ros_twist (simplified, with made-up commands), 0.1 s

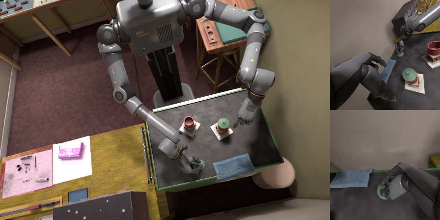R 725 17 32, -2 72 -69, 95 -21 -24, 0, tips 16 35 123, 24 57 124, 6 44 72, -13 40 64. L 604 261 234, -4 -4 -100, -79 62 1, 57, tips 17 4 124, 28 -96 125, 6 -44 75, -13 -41 66. Base. Camera 872 -16 1167, -41 -5 -91, 25 95 -17

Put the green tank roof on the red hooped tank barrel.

right_twist: {linear: {x: 0.000, y: 0.000, z: 0.000}, angular: {x: 0.00, y: 0.00, z: 0.00}}
right_gripper: {position: 0.000}
right_thumb: {thumb_x: 0.000, thumb_y: 0.000, thumb_z: 0.000}
right_index: {index_x: 0.000, index_y: 0.000, index_z: 0.000}
right_middle: {middle_x: 0.000, middle_y: 0.000, middle_z: 0.000}
right_ring: {ring_x: 0.000, ring_y: 0.000, ring_z: 0.000}
left_twist: {linear: {x: 0.000, y: 0.000, z: 0.000}, angular: {x: 0.00, y: 0.00, z: 0.00}}
left_gripper: {position: 0.057}
left_thumb: {thumb_x: 0.000, thumb_y: 0.000, thumb_z: 0.000}
left_index: {index_x: 0.000, index_y: 0.000, index_z: 0.000}
left_middle: {middle_x: 0.000, middle_y: 0.000, middle_z: 0.000}
left_ring: {ring_x: 0.000, ring_y: 0.000, ring_z: 0.000}
cmd_vel: {linear: {x: 0.000, y: 0.000}, angular: {z: 0.00}}
